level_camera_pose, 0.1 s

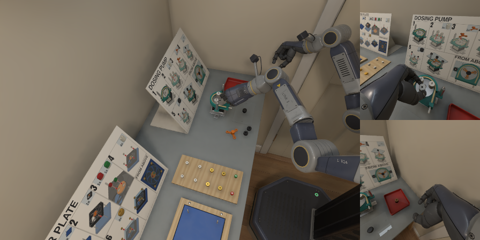R 367 647 746, -41 91 -9, -21 0 98, 15, tips 15 26 124, 15 68 126, 6 43 74, -10 40 66, -21 39 60. L 141 723 650, -23 81 54, 92 0 40, 5, tips 16 -33 124, 16 -62 125, 7 -45 63, -10 -43 56, -22 -42 51. Base. Camera 1635, -8 81 59, 100 9 0
R592662437459591491479500598015t500500500i500500500m500500500r500500500l500500500 L535681412477581554592500540005t500500500i500500500m500500500r500500500l500500500 B500500500

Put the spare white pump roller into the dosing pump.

R592662437459591491479500598014 L535682412477581554592500540000t501489497i501510497l501501501
